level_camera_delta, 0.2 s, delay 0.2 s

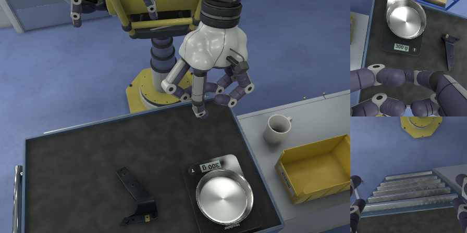R -193 588 774, 0 100 0, 99 0 13, 202, tips 29 -117 235, 29 116 235, -29 116 235, -29 -116 235. L 67 641 433, -8 94 -33, -90 -21 -38, 0, tips 0 0 235, 29 -18 173, -29 -18 173, -29 18 173. Camera 830, -1 84 55, 100 1 0

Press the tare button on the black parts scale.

R500500500500500500500 L474564446490493503500t500500500i500499501m500500500r500500500
